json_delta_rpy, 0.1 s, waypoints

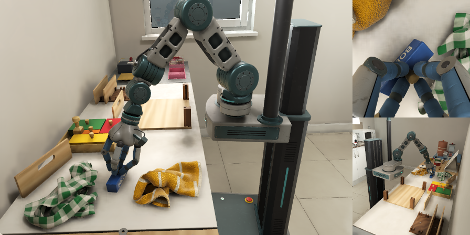R 456 386 57, 29 28 -91, 96 -5 29, 18, tips 0 -18 158, 18 0 158, 0 19 158, -17 0 157. Base. Camera 153 1075 575, 13 -89 -43, -99 -12 -4

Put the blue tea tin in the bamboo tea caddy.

{"arm": {"position": {"x": 0.4, "y": 0.1, "z": -0.4}, "rotation": {"roll": -0.1, "pitch": -0.1, "yaw": -0.9}, "grip": 0.09, "thumb": {"thumb_x": 0.0, "thumb_y": -1.3, "thumb_z": -2.5}, "index": {"index_x": -0.2, "index_y": 0.0, "index_z": -2.2}, "middle": {"middle_x": 0.0, "middle_y": -1.3, "middle_z": -2.6}, "ring": {"ring_x": -1.0, "ring_y": 0.0, "ring_z": -1.5}}}
